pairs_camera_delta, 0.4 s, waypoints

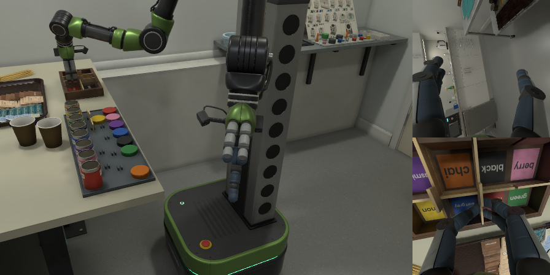R -555 -238 1428, 5 93 36, 43 30 -85, 0, tips 0 -8 144, 12 7 146, -12 7 146. L 48 67 599, -15 83 -54, 5 55 83, 126, tips 0 75 145, 12 -74 147, -12 -74 147. Base. Camera 1306, 3 -87 -50

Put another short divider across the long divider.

R: position x=+0 y=+1 z=+1 grip=+5 thumb thumb_x=+0 thumb_y=-4 thumb_z=+0 index index_x=+0 index_y=+3 index_z=+0 middle middle_x=+0 middle_y=+3 middle_z=+0 | L: position x=+0 y=+0 z=+0 | base forward=+0 left=+0 turn_left=+0.0
